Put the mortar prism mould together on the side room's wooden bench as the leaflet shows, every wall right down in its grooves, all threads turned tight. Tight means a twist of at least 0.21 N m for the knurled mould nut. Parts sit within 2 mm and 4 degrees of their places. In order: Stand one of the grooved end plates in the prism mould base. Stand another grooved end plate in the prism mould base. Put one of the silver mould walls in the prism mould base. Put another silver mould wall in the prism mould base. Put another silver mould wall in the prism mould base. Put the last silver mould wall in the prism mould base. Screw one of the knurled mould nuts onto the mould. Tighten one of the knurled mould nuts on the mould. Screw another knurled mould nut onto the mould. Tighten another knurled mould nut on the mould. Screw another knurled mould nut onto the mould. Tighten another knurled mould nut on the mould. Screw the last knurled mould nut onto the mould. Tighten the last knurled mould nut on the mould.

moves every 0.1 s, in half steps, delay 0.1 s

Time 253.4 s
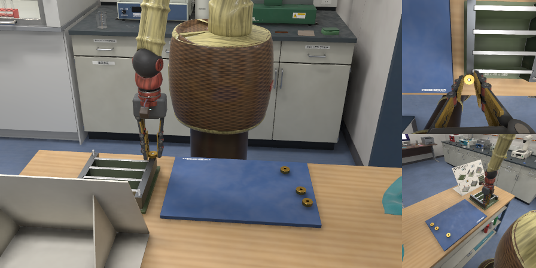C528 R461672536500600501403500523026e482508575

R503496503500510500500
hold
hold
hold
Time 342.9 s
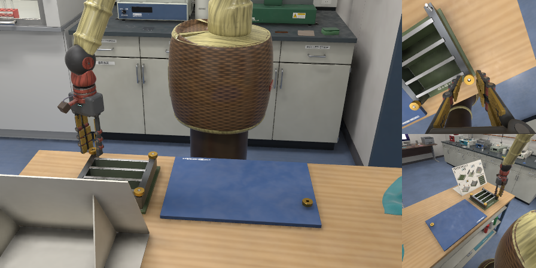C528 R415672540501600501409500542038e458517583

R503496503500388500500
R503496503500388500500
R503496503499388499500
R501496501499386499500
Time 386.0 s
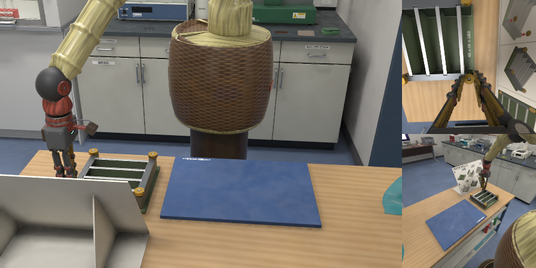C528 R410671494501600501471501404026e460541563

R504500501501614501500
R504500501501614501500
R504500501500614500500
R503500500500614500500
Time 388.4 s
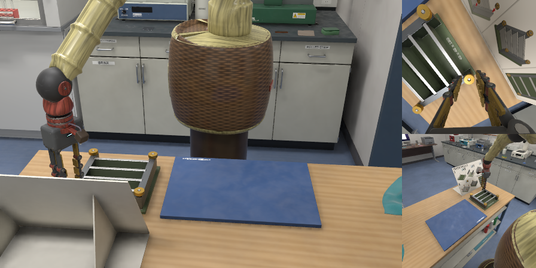C528 R410672494500600501460501409038e461540563

R501496501500386500500
R503496503500388500500
R503496503500388500500
R501496501499388499500
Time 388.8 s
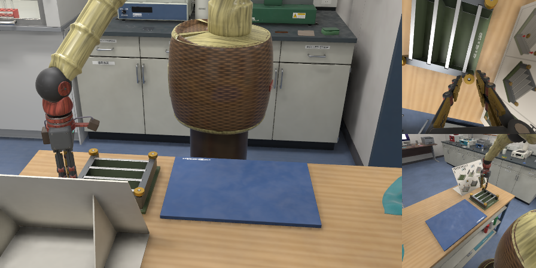C528 R410671494500600501540501408038e461540563

R501496501499386499500
R501496501499386501500
R501496501499388501500
R501496501500388500500
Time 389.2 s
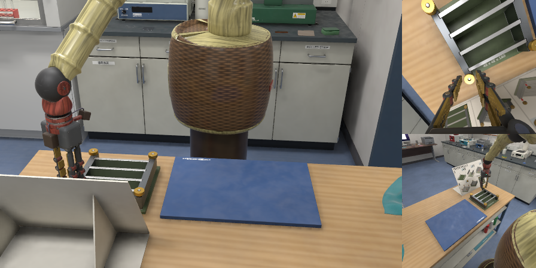C528 R410671494501600500597499477038e460540563

R501496501500388500500
R503496500499388501500
R504496501499386501500
R504496501500386500500
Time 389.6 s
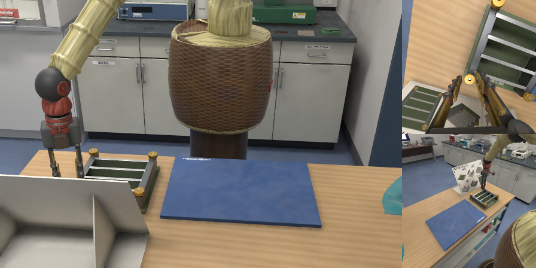C528 R409671493500600500588499547038e460541563

R503496503500388500500
R503496500500388500500
R503496500499388501500
R504496501499386501500
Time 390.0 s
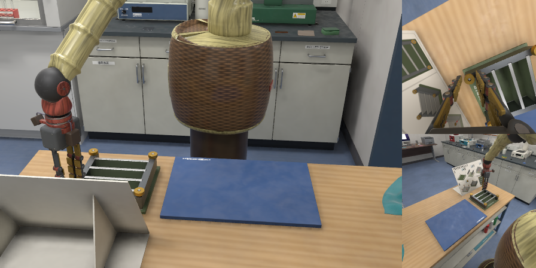C528 R409672493500600500516499599038e460541562

R503496503500386500500
R504496501500388500500
R504496501500394500462
R504496501500428500500
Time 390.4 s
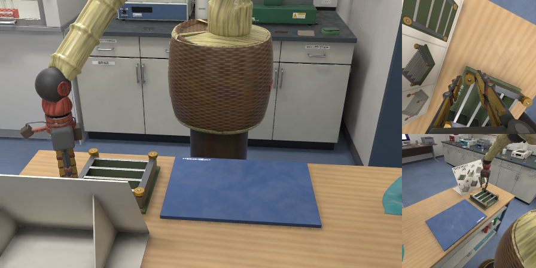C528 R410672493500600501442499582038e461541562

R503496503500466500500
hold
R503496503500506500500
R501494501500546500500
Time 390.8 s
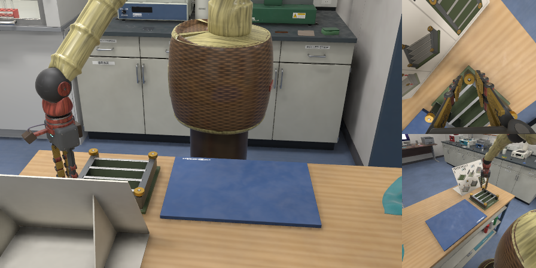C528 R410672493500600501437499578027e461541562

R501496501499588501500
R501496501499610501500
R501496501500612500500
R501496501500612500500
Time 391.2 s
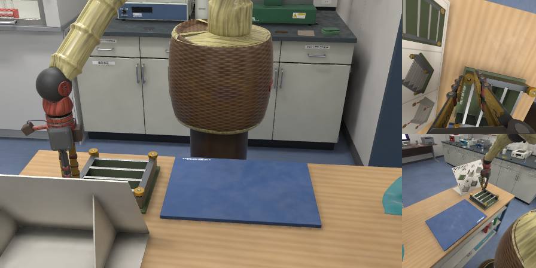C528 R410672494501600501513499599026e460541562

R501496501500614500500
R501496501500614500500
R501496501500612500500
R501496501500612500500
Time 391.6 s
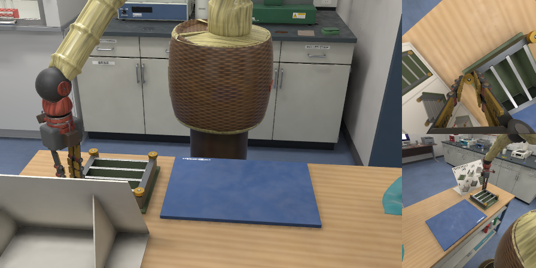C528 R410672494501600501575499566026e460541563

R501496501500614500500
R501496501500614500500
R501496501500612500500
R501496501500612500500
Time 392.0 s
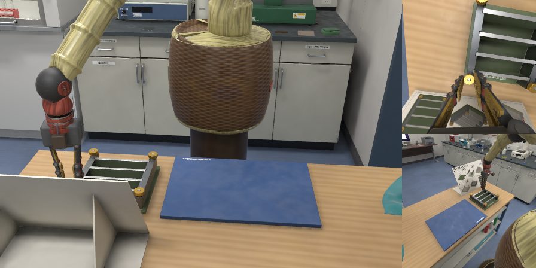C528 R410672494500600501598500479026e460541563

R501496501500614500500
R501496501500614500500
R501496501500612500500
R501496501500612500500
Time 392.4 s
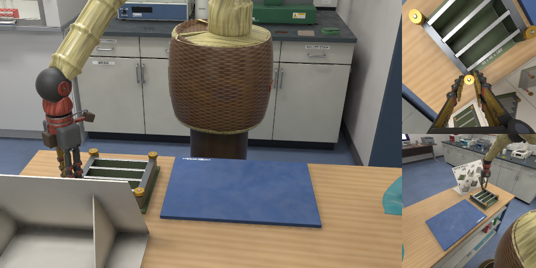C528 R410672494501600501560500420026e460541563

R501496501500614500500
R501496501501614501500
R501496501501612501500
R501496501501612501500
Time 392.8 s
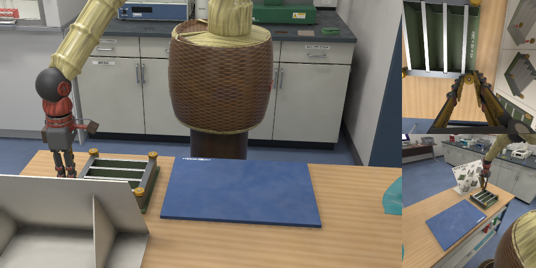C528 R410672494501600501482501402026e460541562

R501496501500614500500
R501496501500614500500
R501496501501612501500
R503496500501612501500
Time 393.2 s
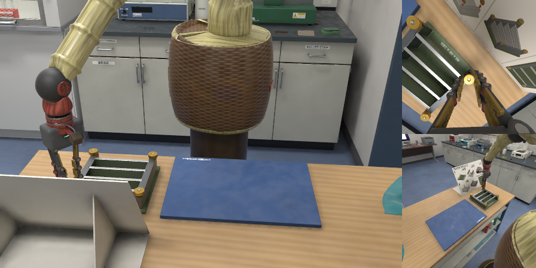C528 R410672494501600501411501455026e460541562

R503496500501614501500
R503496500500614500500
R503496500500606500512
R501496501499572501500
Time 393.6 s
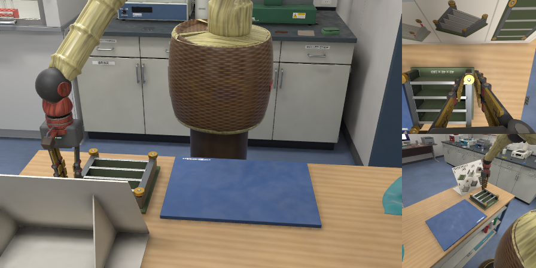C528 R410672493501600501403501524026e460541562

R503496500500534500500
R503496500500510500500
R503496503
hold
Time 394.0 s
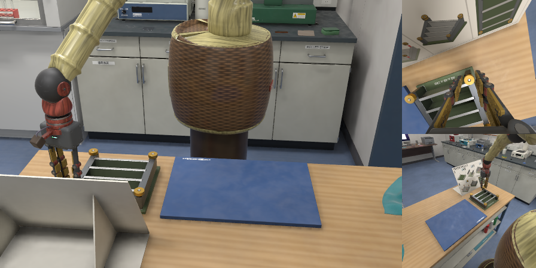C528 R410672493501600501408500539038e460541562

hold
hold
hold
R503496500500454500500
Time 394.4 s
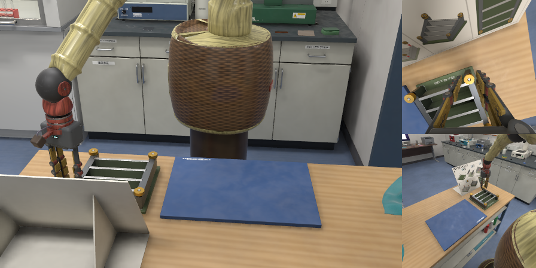C528 R410672493501600501407500536038e460541562

R503496503500408500500
R503496503499388501500
R503496503499388501500
R503496503500388500500
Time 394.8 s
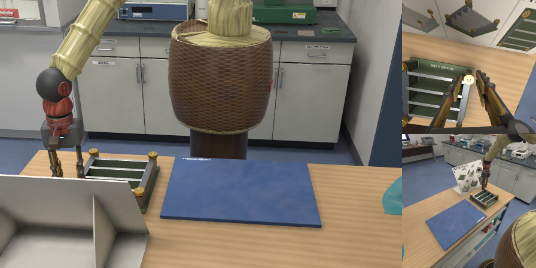C528 R410672493500600500406500467038e461540562

R503496503500388500500
R503496503500386500500
R503496503500386500500
R503496503500388500500
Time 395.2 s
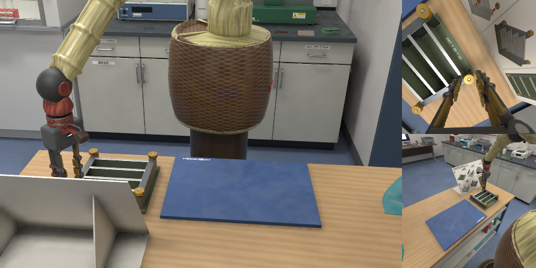C528 R410672494500600501460501408038e460540562

R500496503500388500500
R500496503500388500500
R501496501500386500500
R501496501500386500500
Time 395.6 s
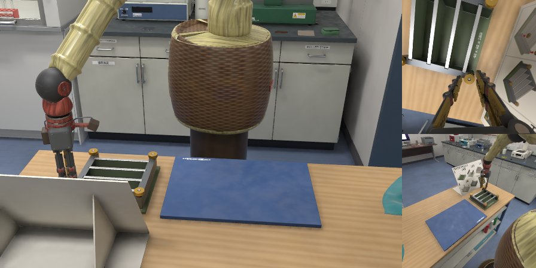C528 R410672494500600501540501408038e460541562

R501496501500388500500
R501496501500388500500
R503496503500388500500
R504496501497388500500
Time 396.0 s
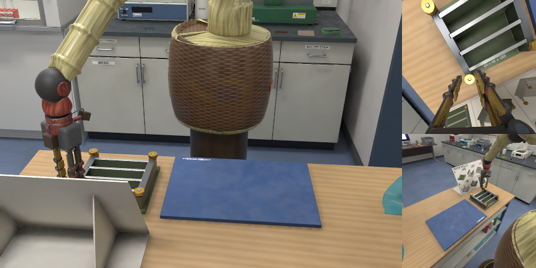C528 R409672494500600501597500476038e460541562

R503496500497386500500
R501496501500386500500
R501496501501388501500
R503496500500388500500
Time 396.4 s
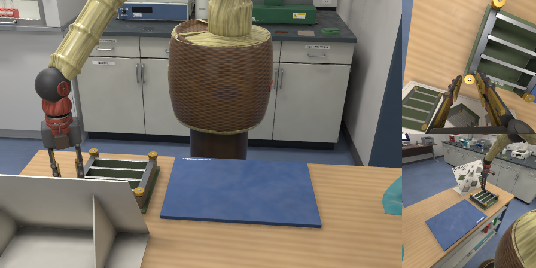C528 R409672494501600501588499547038e460541562

R504496501500388500500
R504496501499388501500
R504496501497386500500
R504496501500386500500
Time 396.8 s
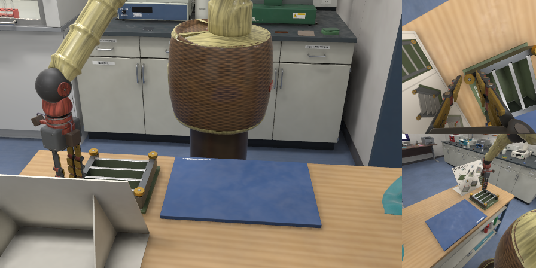C528 R410672493500600500526500597038e460541562

R503496503500388500500
R504496501500388500500
R503496503500394500462
R504496501500428500500
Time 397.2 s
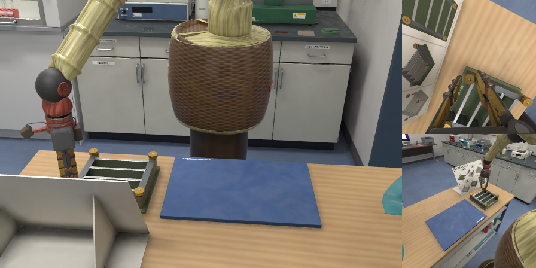C528 R410672493500600501442499582038e460541562

R503496500500466500500
hold
R503496503499506501500
R503496503499546501500
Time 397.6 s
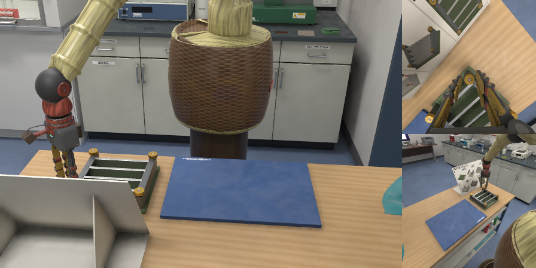C528 R410672493500600501440499580027e461541562

R503496503500586500500
R501496501500608500500
R501494501500614500500
R501494501500614500500
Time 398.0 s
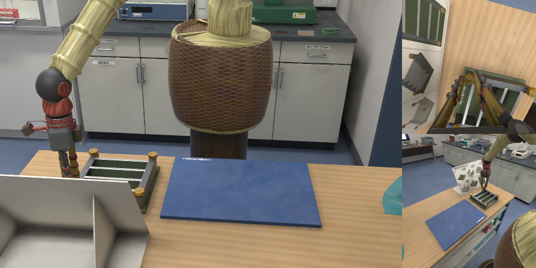C528 R410672494500600501503499600026e460541562

R501494501500614500500
R501494501500614500500
R501494501500612500500
R501494501500612500500
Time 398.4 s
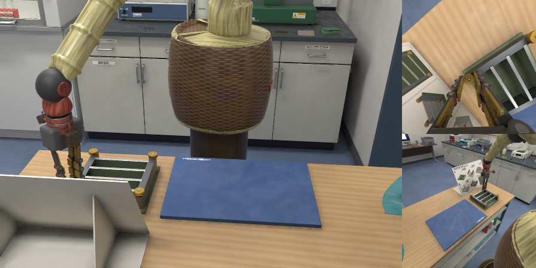C528 R410672494501600501582499558026e460541562

R501494501500614500500
R501494501500614500500
R501494501500612500500
R501494501500612500500
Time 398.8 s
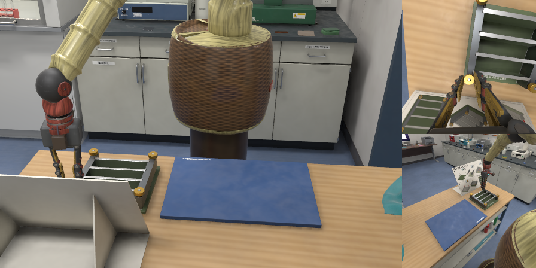C528 R410672494501600501598500479026e460541562

R501494501500614500500
R501494501500614500500
R501494501500612500500
R501494501500612500500
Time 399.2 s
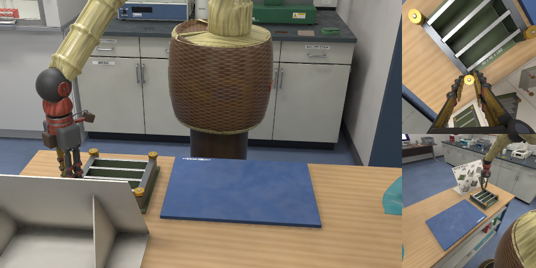C528 R410672494501600501560500420026e460541562

R501494501500614500500
R501494501501614501500
R501494501501612501500
R501494501501612501500
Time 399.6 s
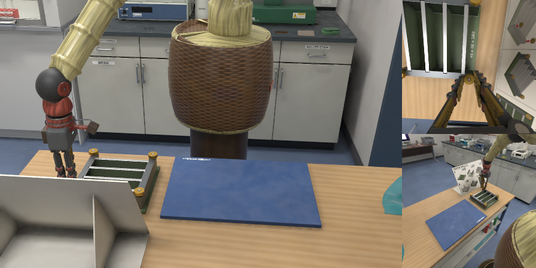C528 R410672494501600501482501402026e460541562

R501496501500614500500
R501496501501614501500
R501496501501612501500
R501496501501612501500
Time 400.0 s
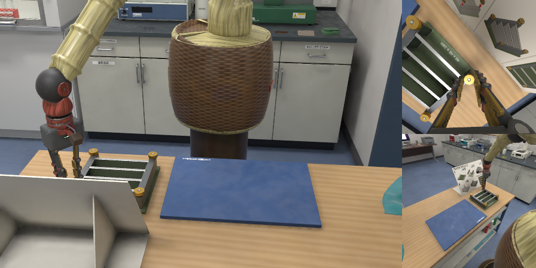C528 R410672494501600501411501455026e460541562

R501496501500614500500
R501496501500614500500
R501496501500606500512
R503496500500572500500
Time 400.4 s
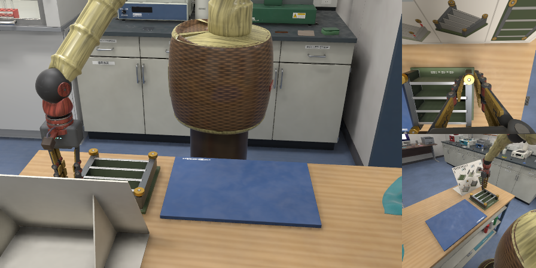C528 R410672493501600500405501531026e460541562

R503496500501534501500
hold
hold
R504496504
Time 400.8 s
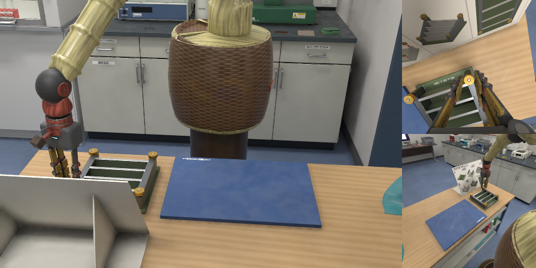C528 R410672493500600501408500539036e460541562

hold
hold
hold
hold
R504496501500454500500
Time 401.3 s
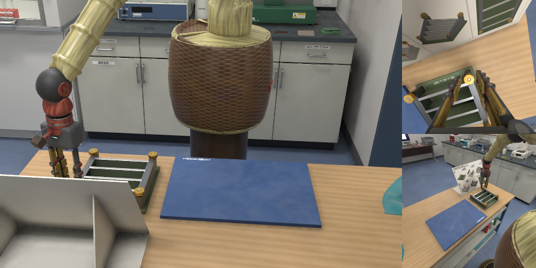C528 R410672493500600501408500538038e460541562

R503496503499408499500
R503496503499388499500
R503496503499388501500
R503496503499388501500
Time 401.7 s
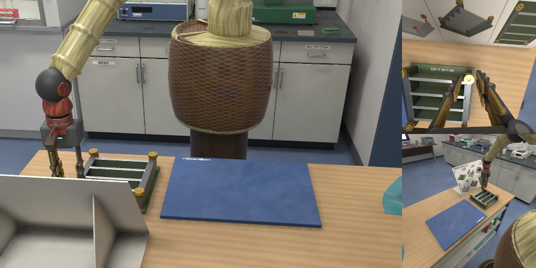C528 R410672493500600501406501467038e460541562

R503496503500388500500
R502496504500388500500
R501496501500386500500
R501496501500386500500
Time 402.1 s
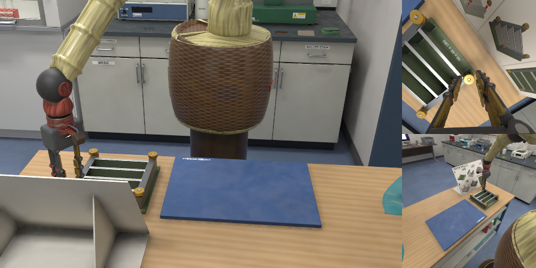C528 R410672494500600500451501413038e460541562

R503496503500388500500
R502496504500388500500
R501496501500388500500
R501496501500388500500
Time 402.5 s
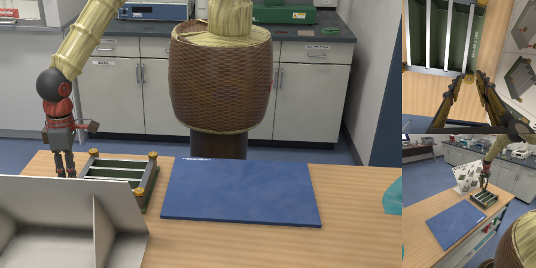C528 R410672494500600501540501408038e460541562

R501496501500386500500
R501496501500386500500
R501496501499388501500
R503496503497388500500
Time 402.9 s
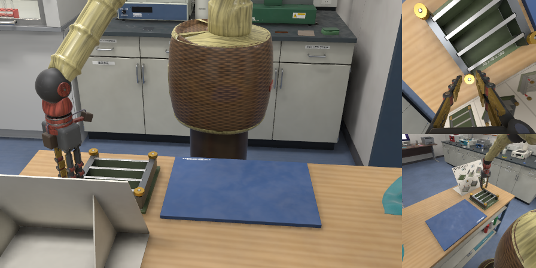C528 R409672494500600501594500467038e460541562

R504496501500388500500
R503496500500388500500
R503496500500386500500
R501496501500386500500
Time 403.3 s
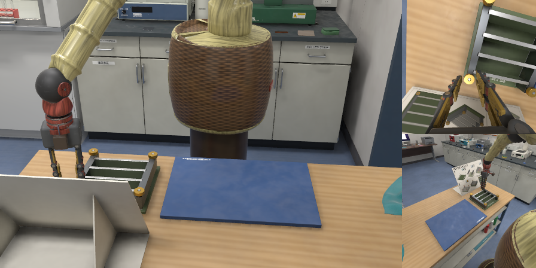C528 R410672493501600501593499537038e460541562

R501496501499388501500
R504496501499388501500
R504496501500388500500
R504496501500386500500
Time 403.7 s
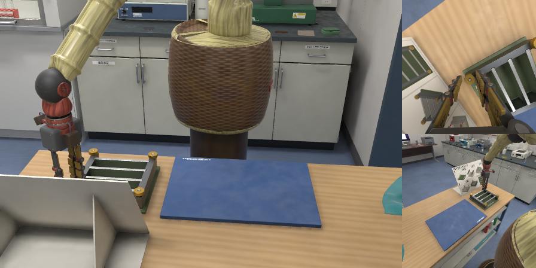C528 R410672493500600501536499593038e460541562

R504496501500386500500
R504496501500388500500
R504496501500394500462
R503496503499428499500
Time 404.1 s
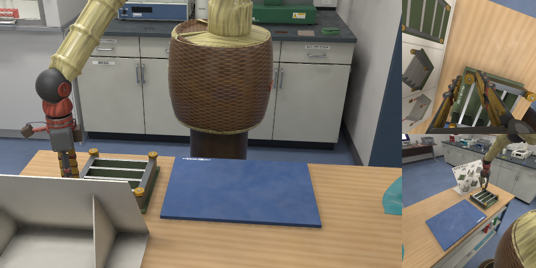C528 R410672493500600501456499590038e460541562

R503496503499466499500
hold
R501496501499506501500
R501496501500546503500
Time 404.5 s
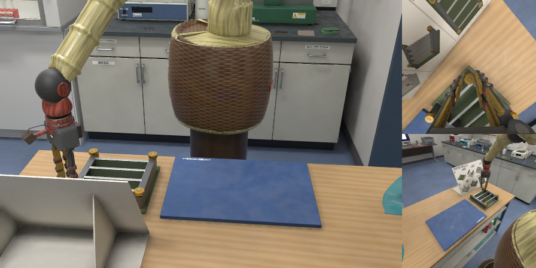C528 R410672493501600501436500577027e460541562

R503496500501588501500
R501496501500610500500
R501496501500614500500
R501496501500614500500
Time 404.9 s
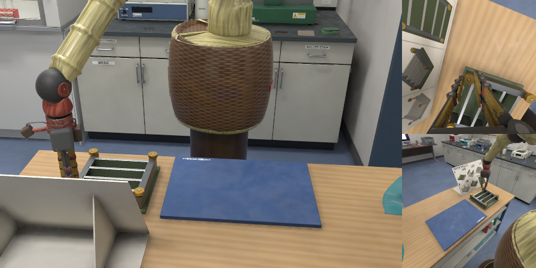C528 R410672494500600501493499600026e460541562

R501496501500612500500
R501496501500612500500
R501496501500612500500
R501496501500614500500
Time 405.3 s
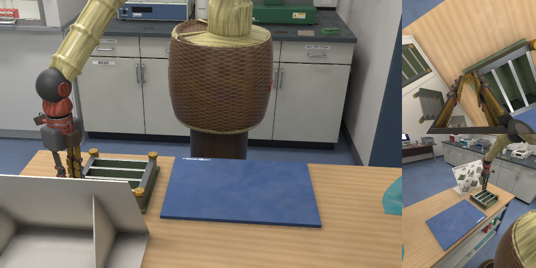C528 R410672494500600500568499573026e460541562

R501496501500614500500
R501496501500614500500
R501496501500612500500
R501496501500612500500
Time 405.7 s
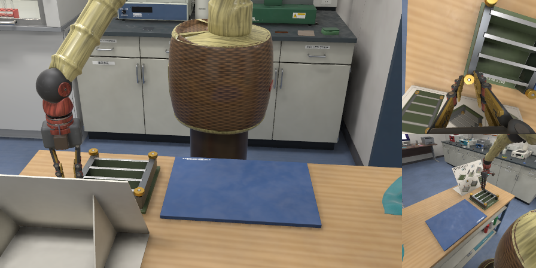C528 R410672494500600500600500499026e460541562

R501496501500614500500
R501496501500614500500
R501496501500612500500
R501496501500612500500
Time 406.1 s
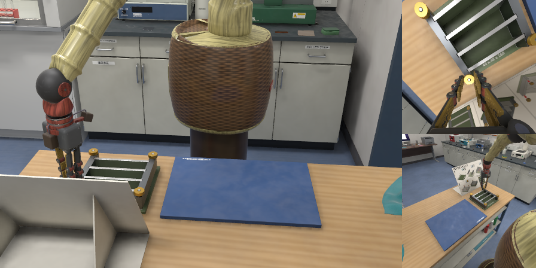C528 R410672494501600501560500420026e460541562

R501496501500614500500
R501496501500614500500
R501496501501614501500
R501496501501612501500
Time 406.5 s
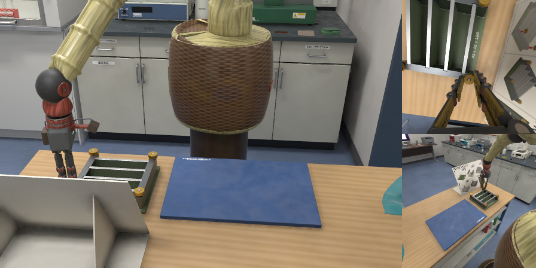C528 R410672494501600500482501402026e460541562

R501496501501612501500
R501496501500614500500
R501496501500614500500
R503496500501612501500
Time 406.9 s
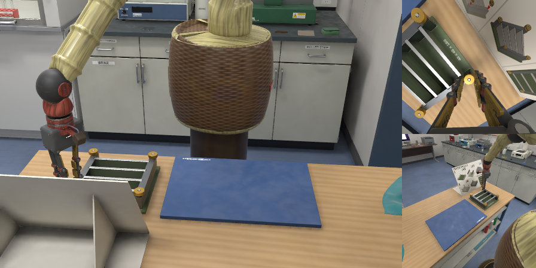C528 R410672494501600500421501438026e460541562

R503496500501612501500
R503496500500614500500
R501496501499606501512
R501496501500572500500
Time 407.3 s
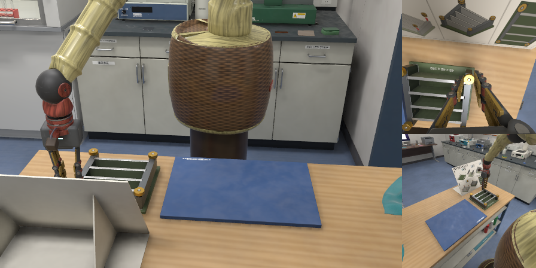C528 R410672494501600501401501515026e460541562

R503496500500534500500
hold
hold
R504496504
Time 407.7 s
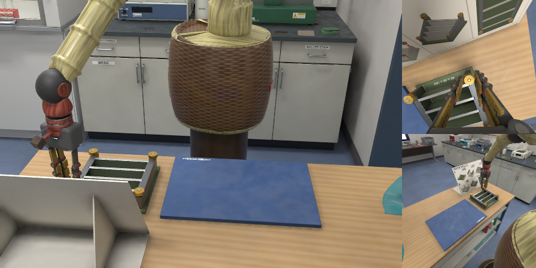C528 R410672493501600501408500538036e460541562

hold
hold
hold
R501496501500456500500
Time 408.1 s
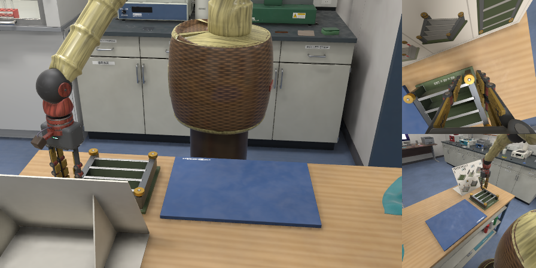C528 R410672493501600501408500538038e460541562

R503496503500412500500
R503496503500392500500
R503496503499390501500
R503496503499388501500
